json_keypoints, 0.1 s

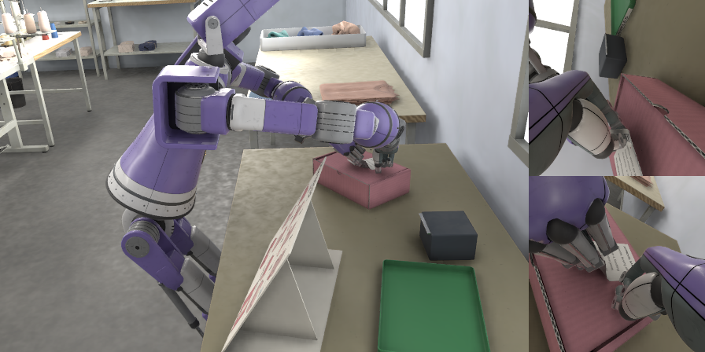R 540 89 874, -7 0 -100, 27 96 -2, 0, tips 20 63 107, 21 44 64, 6 40 64, -10 38 59. L 488 122 903, 65 15 -75, -32 94 -9, 0, tips 13 -35 123, 19 -44 123, 7 -45 62, -10 -43 56. Base. Camera 246 -1370 1579, -3 90 -43, 100 1 -5
{"right": {"points": [548.0, 89.3, 993.9, 536.9, 79.6, 874.4, 542.4, 98.8, 874.0], "thumb": [19.9, 63.3, 106.6], "index": [20.9, 43.5, 63.7], "middle": [5.6, 40.1, 64.3], "ring": [-9.7, 37.7, 59.0]}, "left": {"points": [410.5, 104.1, 992.2, 485.2, 131.3, 901.8, 491.6, 112.4, 903.6], "thumb": [12.5, -35.3, 122.8], "index": [18.7, -44.3, 123.3], "middle": [6.6, -44.7, 62.5], "ring": [-10.3, -43.1, 55.8]}, "base": [0.0, 0.0, 0.000]}

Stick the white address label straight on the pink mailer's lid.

{"right": {"points": [545.8, 91.9, 978.3, 533.9, 78.6, 859.2, 539.3, 97.9, 858.2], "thumb": [17.9, 54.3, 112.6], "index": [20.9, 41.5, 64.2], "middle": [5.6, 39.3, 64.7], "ring": [-9.7, 37.8, 59.0]}, "left": {"points": [412.3, 103.7, 995.8, 486.0, 131.5, 904.7, 492.6, 112.7, 906.5], "thumb": [12.5, -50.4, 117.2], "index": [19.8, -32.1, 117.1], "middle": [6.6, -44.8, 62.4], "ring": [-10.3, -43.1, 55.7]}, "base": [0.0, 0.1, 0.000]}
